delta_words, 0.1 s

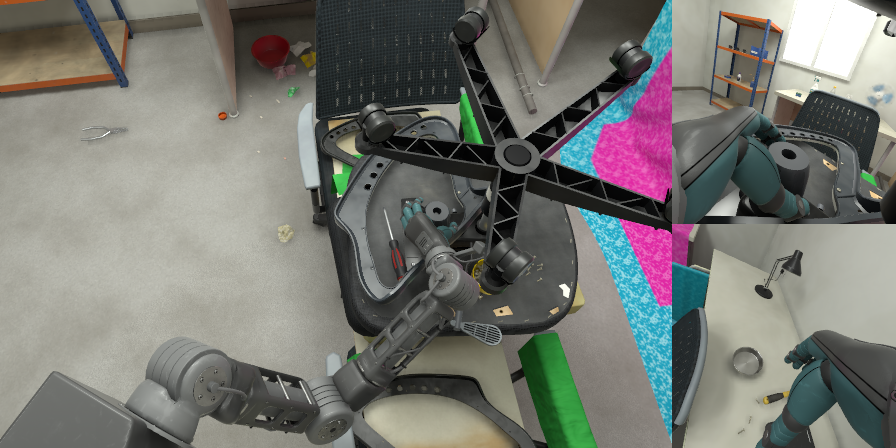R 102 701 -256, 0 100 0, 89 0 -46, 96, tips 15 -12 123, 21 106 124, 4 106 125, -13 107 122. L 195 983 574, 38 59 71, 80 19 -58, 76, tips 18 -3 125, 21 -94 125, 4 -95 125, -13 -92 122. Base. Camera 1890, -2 87 49, 100 3 0

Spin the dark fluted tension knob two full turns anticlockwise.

R near 1 tipaway 0 L down 2 near 2 cw 22 close 1t497502500i500502500m500503500r500501500 B500500500
